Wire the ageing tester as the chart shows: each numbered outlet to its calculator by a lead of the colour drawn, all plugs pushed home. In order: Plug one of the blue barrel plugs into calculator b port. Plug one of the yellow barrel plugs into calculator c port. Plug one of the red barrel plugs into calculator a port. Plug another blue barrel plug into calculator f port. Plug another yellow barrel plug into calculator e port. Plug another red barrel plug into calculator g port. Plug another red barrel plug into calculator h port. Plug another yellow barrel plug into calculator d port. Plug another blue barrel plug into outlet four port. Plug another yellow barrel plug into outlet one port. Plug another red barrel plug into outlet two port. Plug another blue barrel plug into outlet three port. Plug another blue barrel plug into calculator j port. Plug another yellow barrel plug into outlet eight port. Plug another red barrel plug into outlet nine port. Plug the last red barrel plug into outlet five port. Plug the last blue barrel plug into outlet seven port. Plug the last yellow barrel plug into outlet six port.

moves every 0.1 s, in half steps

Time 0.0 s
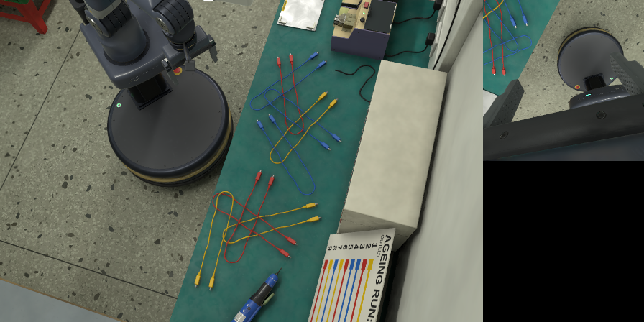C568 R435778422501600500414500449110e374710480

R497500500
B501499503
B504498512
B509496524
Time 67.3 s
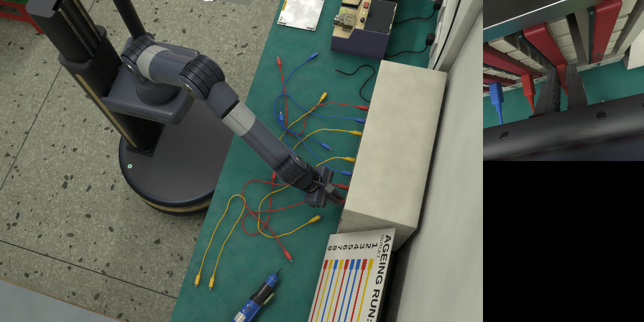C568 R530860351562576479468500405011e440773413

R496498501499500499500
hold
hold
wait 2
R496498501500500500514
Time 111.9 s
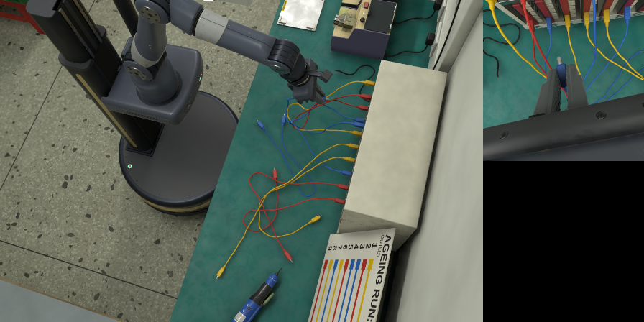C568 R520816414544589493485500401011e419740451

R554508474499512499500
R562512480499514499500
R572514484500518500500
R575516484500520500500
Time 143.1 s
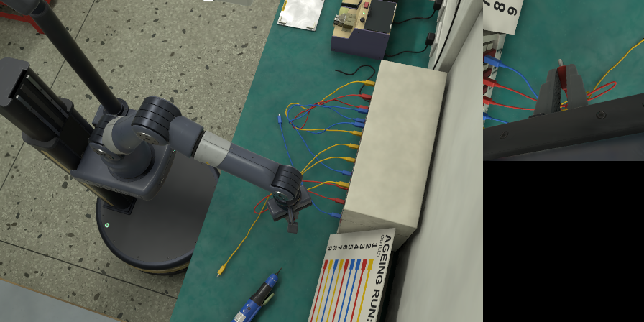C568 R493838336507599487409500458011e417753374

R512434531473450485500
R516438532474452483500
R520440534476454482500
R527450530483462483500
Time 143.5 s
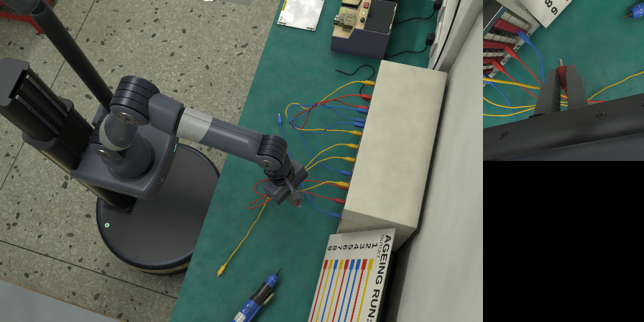C568 R497826342524594475428500431011e407744383

R533456527490472487500
R537462525494482492500
R540466522496488493500
R535482510497486492500
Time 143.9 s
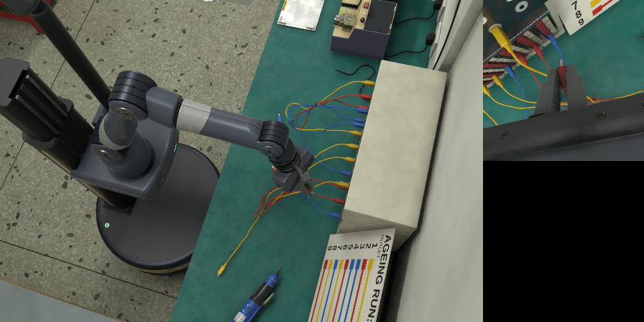C568 R505818348535590474439500420011e406743386

R528496497496482490500
R524506487494478489500
R525510483494474486500
R532514481491472483500
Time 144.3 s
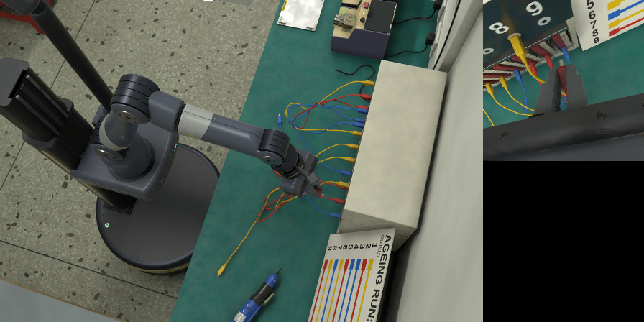C568 R512819345548585477456501410011e407744384

R535516481490472482500
R537514483493480487500
R534508486496490493500
R518506493
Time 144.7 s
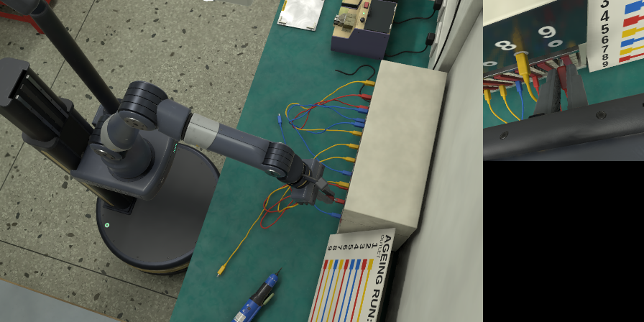C568 R520822342557579480468500405011e411747381

R504500499
R497498500501500499500
R497498500
hold
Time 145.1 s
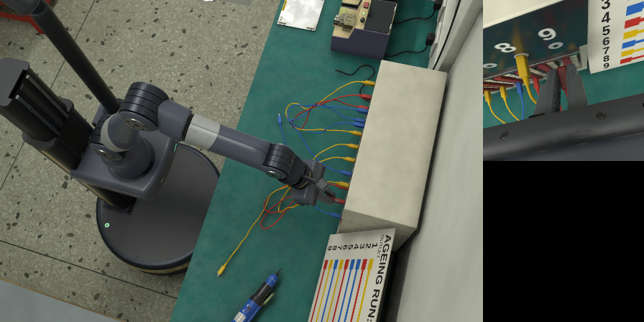C568 R520822342558579481468500405011e412747381

hold
hold
R503496497501500504500
R508494497503500508500
R511494497503500511500
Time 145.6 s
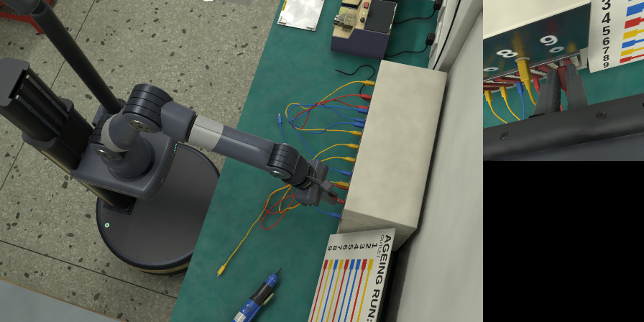C568 R522821341555582482468500405011e413749380

R511496497503500508500
R510496496503500506500
R511496494
R514496494
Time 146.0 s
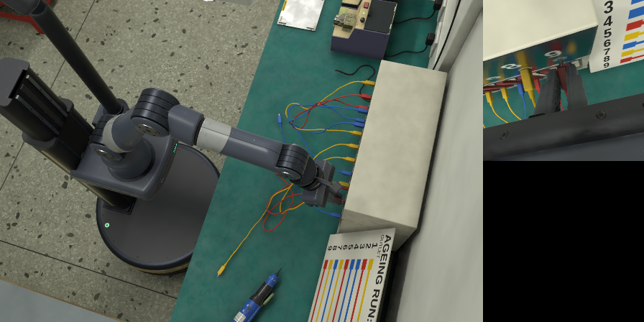C568 R524821341551584483468500405011e417752379

R514498494
R516496493499500499500
R518498493
R516498493
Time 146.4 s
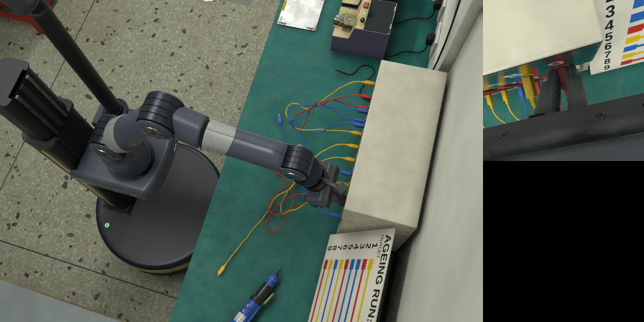C568 R527821340550585483468500405011e420754378

hold
hold
hold
hold
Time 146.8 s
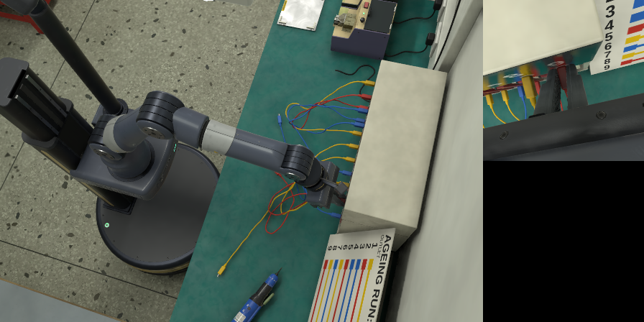C568 R527821340550585483468500405011e420754378

R503498497
R497498500
R494496500
hold
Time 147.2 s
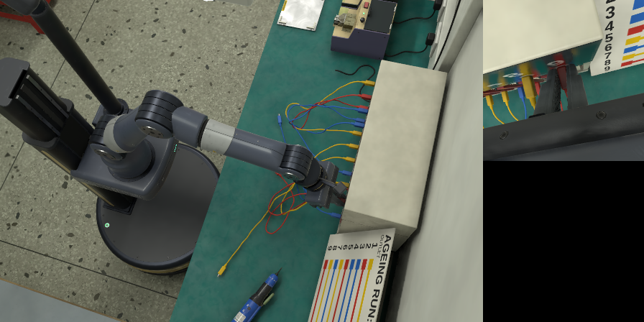C568 R527821340551584483468500405011e419753378

hold
hold
hold
R496496501500500500515
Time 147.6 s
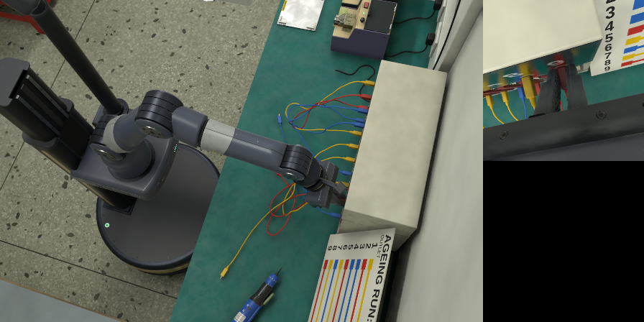C568 R527821340551584483468500405011e419753378

R496496501500500500513
hold
hold
R499500499
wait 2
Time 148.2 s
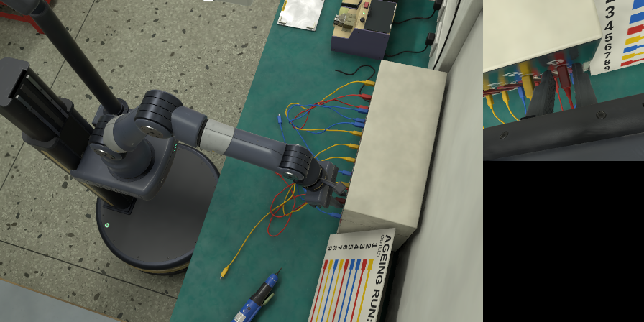C568 R526821340551584483468500405024e419753378

R482480507501494501500
R465464516500488503500
R454466527500476506500
R449482534500464508500
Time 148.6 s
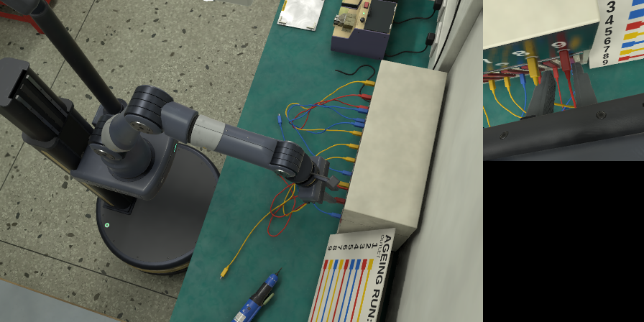C568 R522816342551585486475500403024e413749380

R449494537500456508500
R449504543501450510500
R452516543500444511500
R456522541499442510500
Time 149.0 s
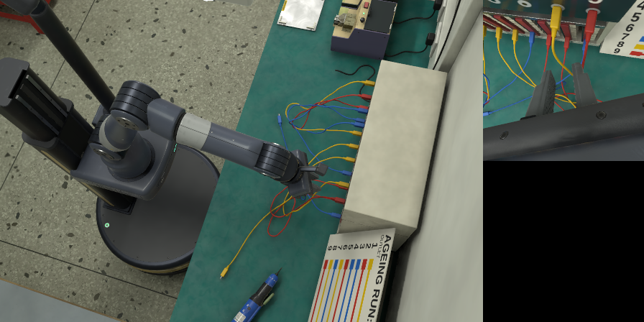C568 R510817352545589506515499401024e407745380

R458526543497440509500
R461530543499440507500
R464532543499438507500
R465534541499438507500
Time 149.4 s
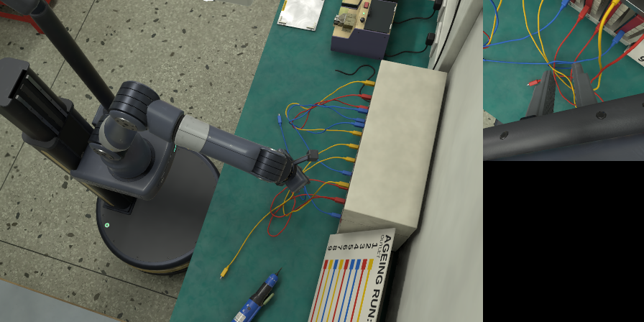C568 R501823362533592522558499418024e407745380

R466534540497440506500
R466536540497440506500
R468536538499440504500
R469536537499438504500
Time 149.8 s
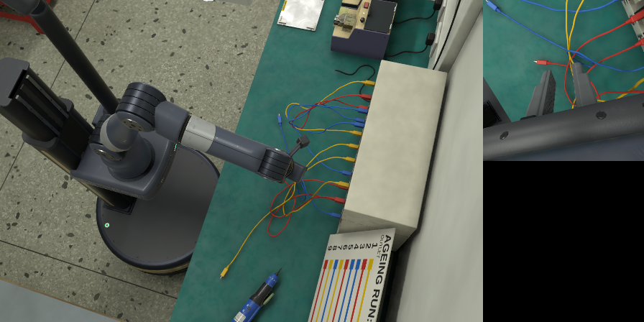C568 R494832370517593532588500453024e411747380

R472536537499438504500
R473536538500440503500
R471536536499440501500
R469536537499438501500
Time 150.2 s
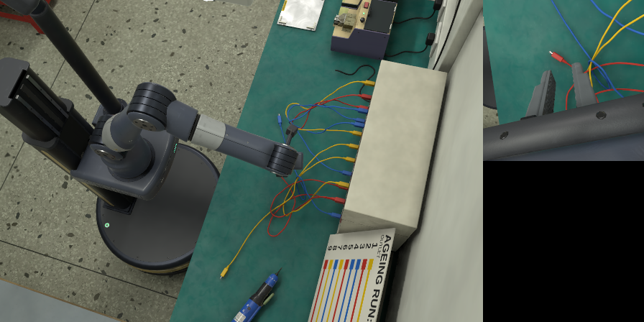C568 R489839378501594535600502492024e416750382

R468536538497438503500
R466536537497440503500
R469532534497444500500
R475530526499452501500
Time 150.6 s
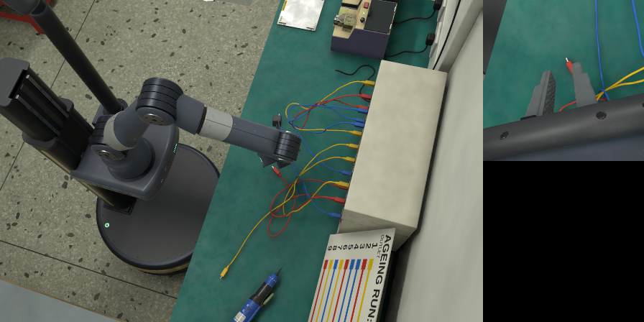C568 R482848387483594528590504543024e419752386

R482526516501460501500
R489522509501468501500
R494520503503474500500
R500522497506474503500
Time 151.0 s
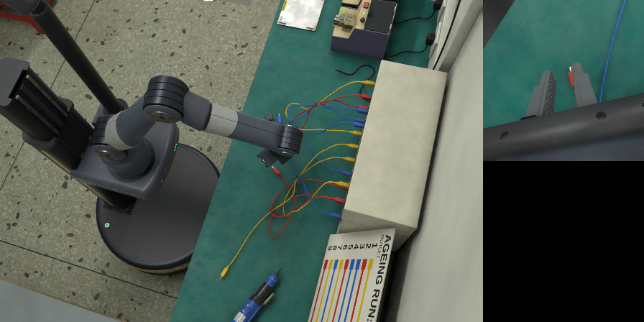C568 R479854389475594523576504565024e423754388

R507532487510468504500
R514540477513462507500
R518542473513466510500
R518536476511476508500
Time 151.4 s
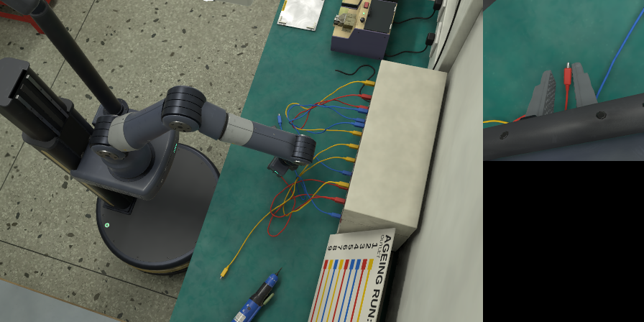C568 R482862385464590523557501582024e433765385

R508522486507488504500
R500506494
hold
hold
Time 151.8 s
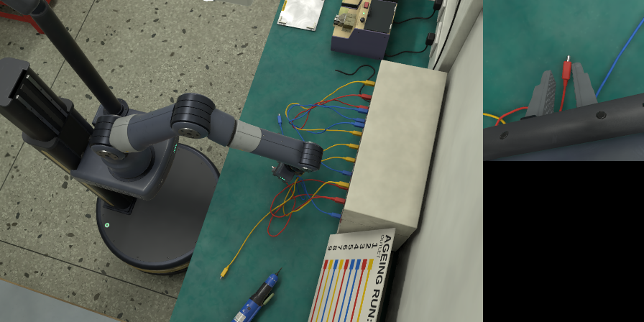C568 R484865383461589524552500585024e436769384

R494518503499512499500
R489538506499524499500
R490542504499520499500
R493538501499510499500
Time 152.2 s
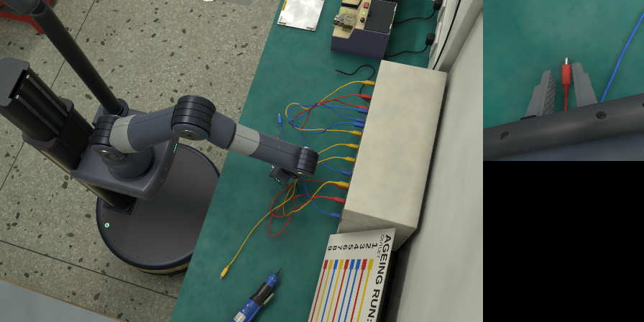C568 R482872384464589528562500579024e436770383

R496530501
R497522500
R499510499
R499502499
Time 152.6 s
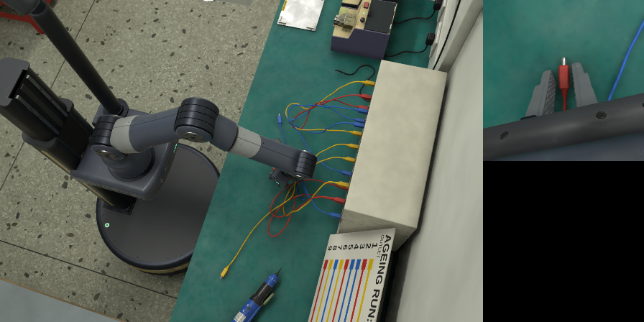C568 R482877384465589528563500578024e438772382

R499500499500500500476
hold
hold
hold
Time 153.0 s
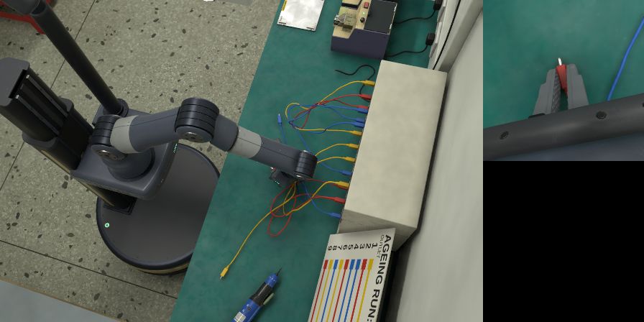C568 R482877384465589528563500578011e438772382

hold
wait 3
R496472504499508499500
R493444513494518497500
R494424523490532496500
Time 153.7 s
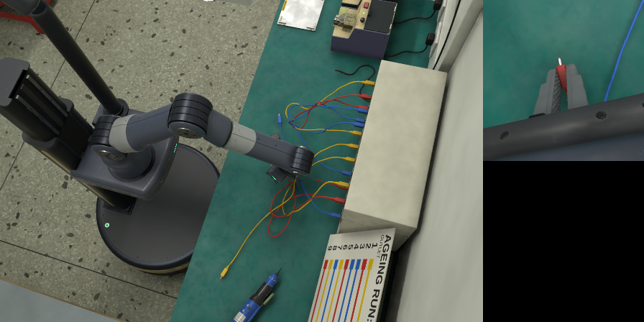C568 R481869386469591529570501571011e434767383

R496422530487544496500
R503430528490548496500
R513444524493548499500
R521454518496550499500
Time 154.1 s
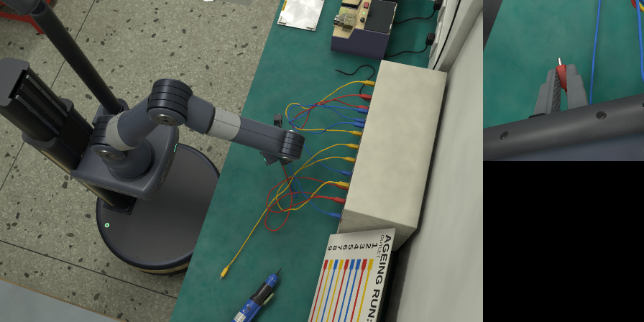C568 R483855392482593531591504541011e424756387

R524460513496552499500
R530460507499556499500
R534460503499558499500
R537460497499560499500
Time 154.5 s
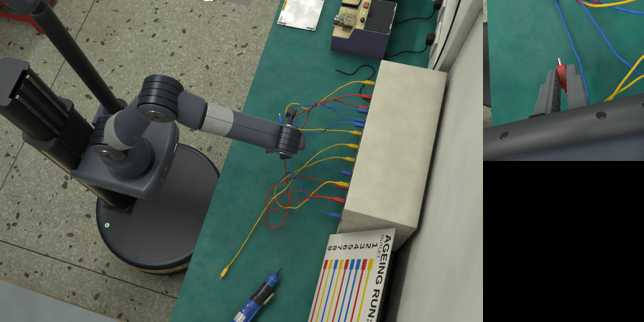C568 R489847394495594534600504505011e420752388

R538460493497560497500
R540460491497560497500
R538462490499560496500
R541464490500562497500
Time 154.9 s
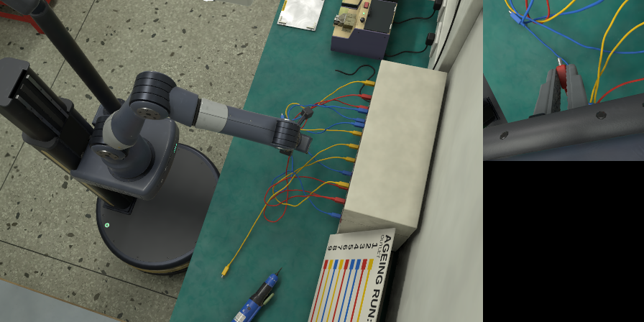C568 R498839392512594531591502460011e416749388

R542464491500562497500
R544468493500562497500
R545468494500562497500
R547468493500560497500
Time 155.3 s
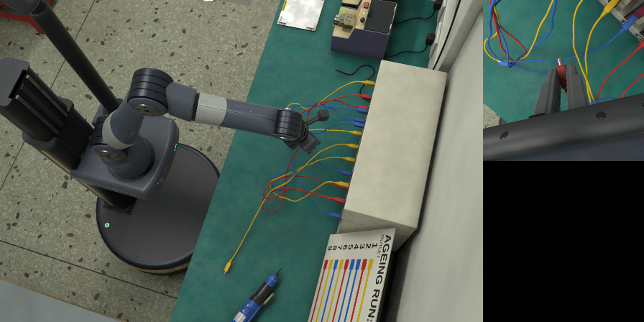C568 R508832390526594522563501422011e415748390

R547470493501560496500
R549472490500562494500
R549474490500560494500
R551474491501560493500
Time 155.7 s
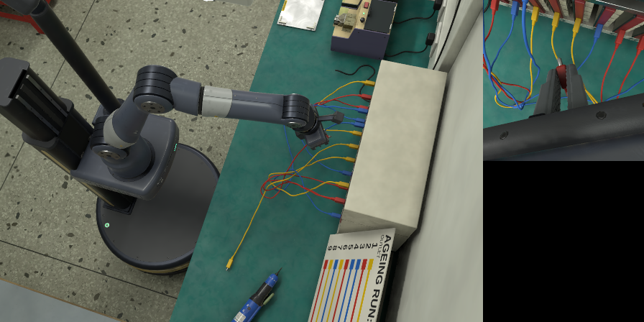C568 R521825388537593506516500401011e417749393

R551476491500560492500
R548478491499558490500
R547482490499552490500
R542490488499538493500
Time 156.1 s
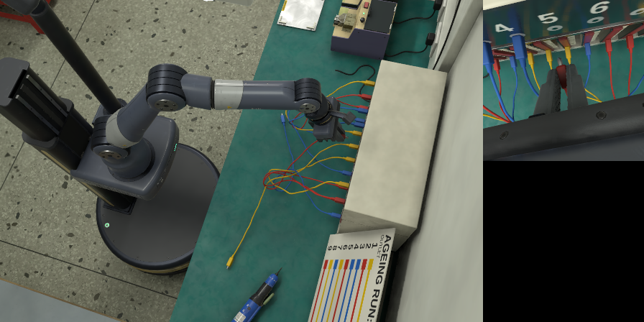C568 R531821387542590491479500402011e423754396

R538496490499524496500
R521498493
R506498497499504499500
hold
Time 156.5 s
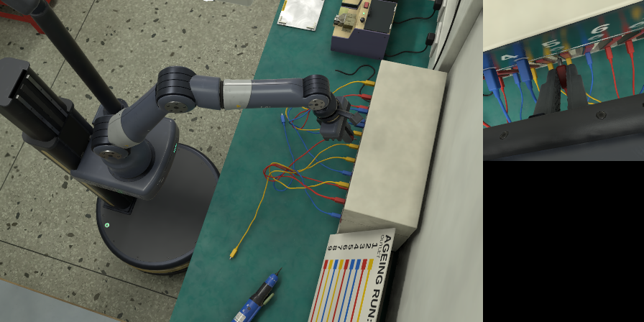C568 R536821385542589485468500405011e428758397

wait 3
R497498497
hold
hold
R496498499
hold
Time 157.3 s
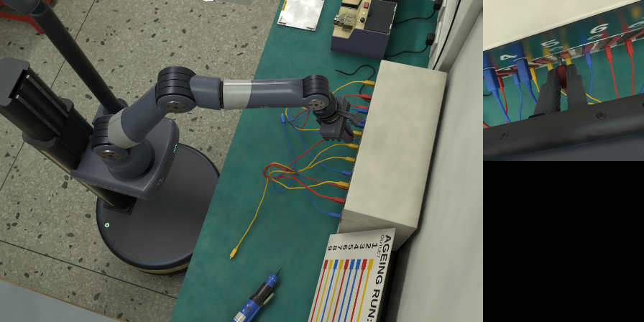C568 R536821385542589485468500405011e428758397

hold
hold
hold
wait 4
R504498496
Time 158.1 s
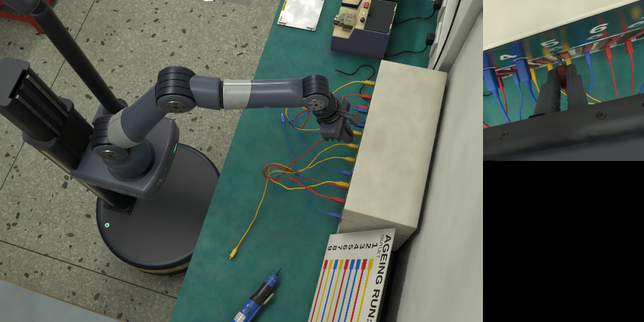C568 R536821385542589485468500405011e427758397

R511498494
R514498494
R513498496
R511500494
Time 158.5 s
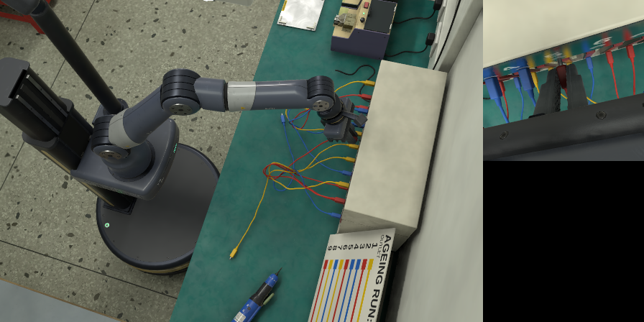C568 R539821384542590485468500405011e430761396

R513498493
R516498493
R518498493
R514498494
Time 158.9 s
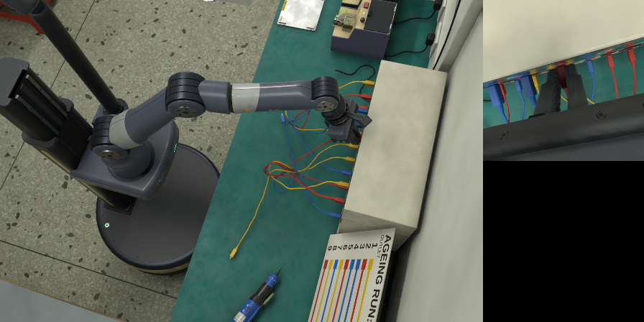C568 R541821384541590485468500405011e433764396

hold
hold
R503498497
R496498499
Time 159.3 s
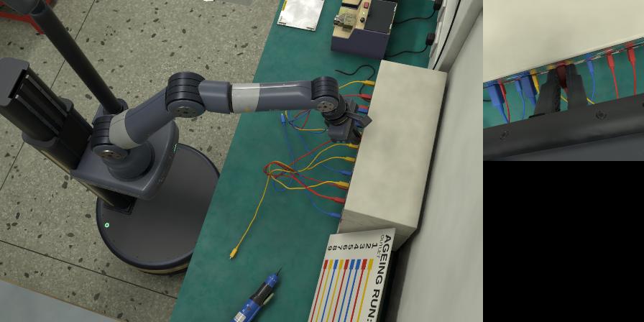C568 R541821384541590485468500405011e433764396

hold
R496498499
hold
hold
R496498499500500500515
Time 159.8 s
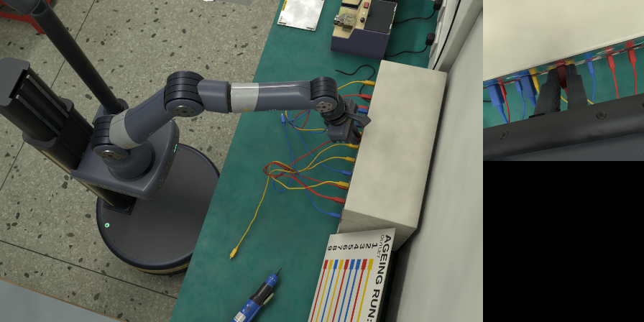C568 R541821384542589485468500405011e432763396

R496498499500500500513
hold
hold
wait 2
R486480506500496500500
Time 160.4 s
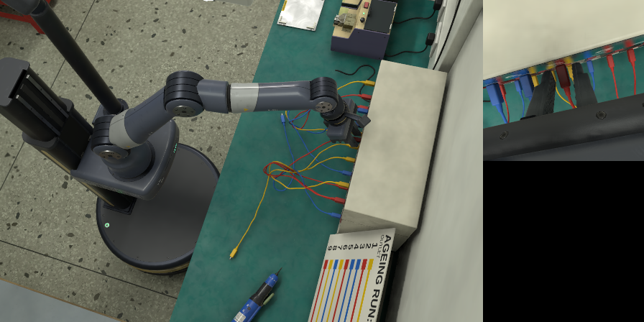C568 R541822384542589485468500405024e432762396

R472462512501492499500
R459464519501484499500
R452478526501472499500
R441496537503458497500
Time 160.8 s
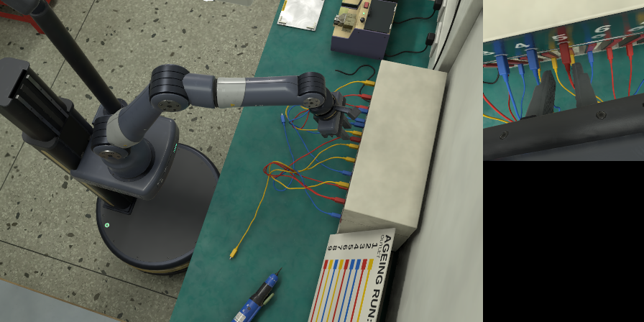C568 R533815388545589492481500402024e423754396

R428512544504448499500
R425530550504444499500
R431544553504442496500
R438556551504444496500
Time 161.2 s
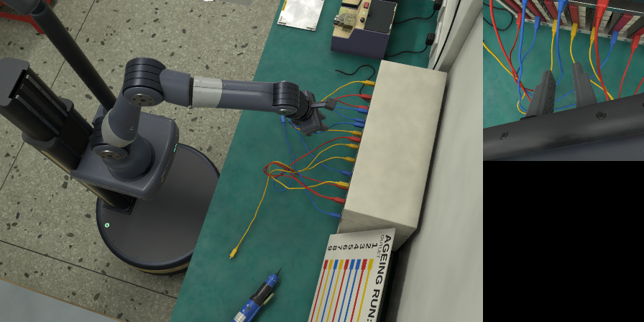C568 R518822399546588513522503403024e411745396

R445562547503448497500
R447566546503450497500
R445568547504450496500
R445566547504452493500
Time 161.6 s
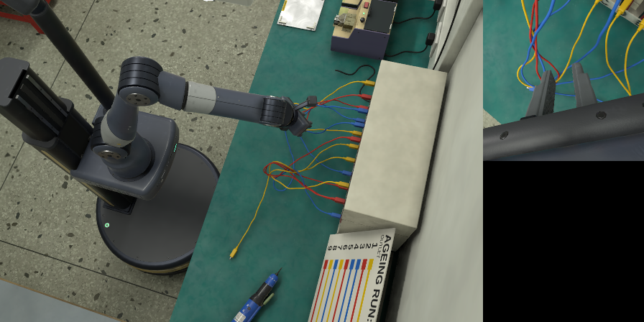C568 R506836409540586531557503418024e410744395

R445566547504452493500
R444566548506452494500
R445566547506454494500
R447568546507454493500
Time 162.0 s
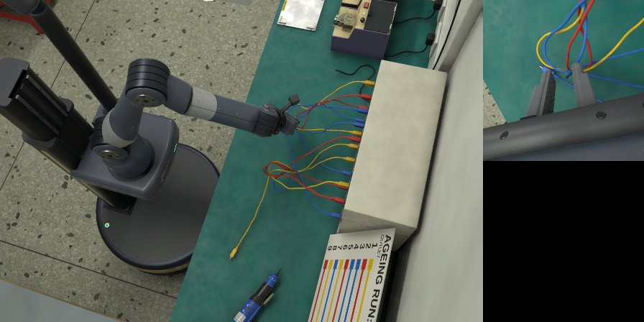C568 R495852420530583547582502443024e414747396

R449564543507458493500
R458556534508468494500
R470542521507478496500
R485522510
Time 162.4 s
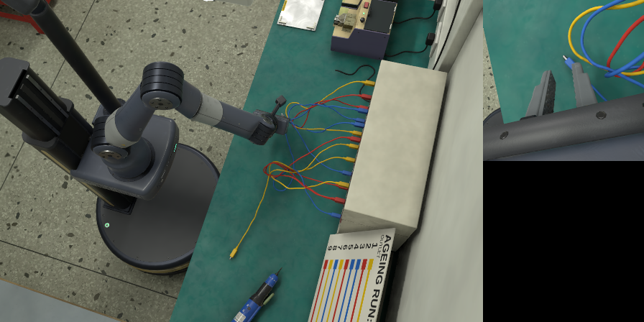C568 R486864427521579558594501465024e421752396

hold
hold
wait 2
R499500499
R501500499500498500500
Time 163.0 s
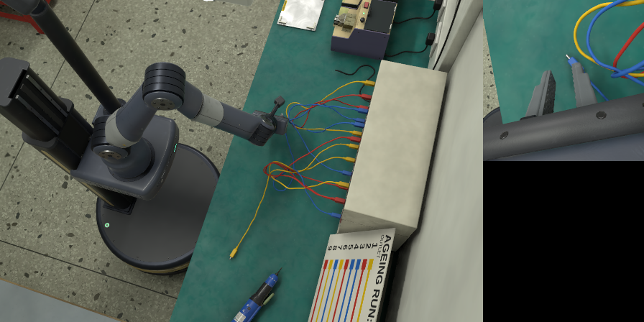C568 R486865428521579558594500466024e421752396

hold
hold
hold
R510514507500502500507
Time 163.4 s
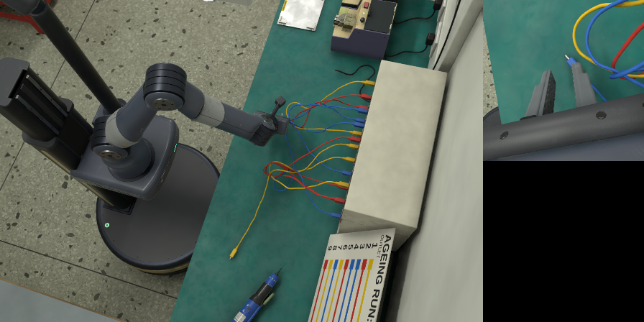C568 R486865428520579558594501466024e422753396

R521528515499504499500
R521536515
R513536510
R506532503
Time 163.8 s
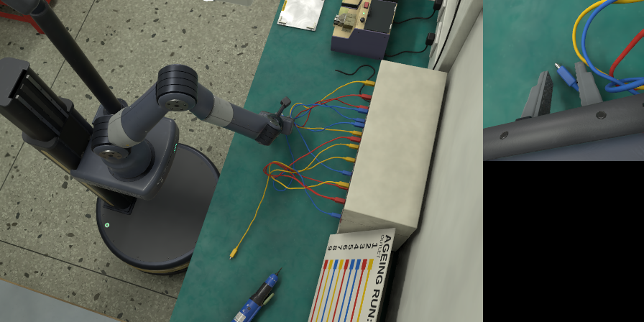C568 R490873431521579557594500465031e428758398

R500522500
R499510499
hold
hold
